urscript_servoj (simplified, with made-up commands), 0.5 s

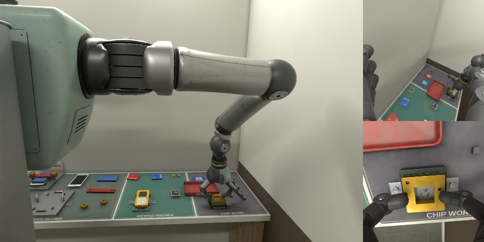R joints 89 88 -124 104 -50 -11 -166, 365 -528 28, 10 -3 -99, -2 -100 3, 37, tips 0 -28 127, 23 101 130, 0 27 129, -23 103 129. L joints 129 35 -122 128 5 -17 -149, 500 -117 518, 41 -89 -21, -89 -44 10, 126, tips 0 76 145, 23 -74 147, 0 -74 147, -23 -74 147. Torso joints 801. Base. Camera -417 -300 500, 98 -10 -20, -10 -100 2
right: servoj([1.5484, 1.5314, -2.1650, 1.8185, -0.8727, -0.1958, -2.9010])
right: rq_move(180)
right: set_thumb([0.000, -0.028, 0.127])
right: set_index([0.023, 0.101, 0.130])
right: set_middle([0.000, 0.027, 0.129])
right: set_ring([-0.023, 0.103, 0.129])
left: servoj([2.2455, 0.6169, -2.1217, 2.2314, 0.0832, -0.2938, -2.5936])
left: rq_move(0)
left: set_thumb([0.000, 0.076, 0.145])
left: set_index([0.023, -0.074, 0.147])
left: set_middle([0.000, -0.074, 0.147])
left: set_ring([-0.023, -0.074, 0.147])
set_torso([0.801])
set_base([0.000, 0.000, 0.0000])

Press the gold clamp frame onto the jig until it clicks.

right: servoj([1.5273, 1.5090, -2.1810, 1.7957, -0.8373, -0.1898, -2.9011])
right: rq_move(179)
right: set_thumb([0.000, -0.029, 0.128])
right: set_index([0.023, 0.099, 0.132])
right: set_middle([0.000, 0.026, 0.130])
right: set_ring([-0.023, 0.101, 0.131])
left: servoj([2.2441, 0.6111, -2.1206, 2.2218, 0.0819, -0.2891, -2.5896])
set_torso([0.800])
set_base([0.000, 0.000, 0.0005])
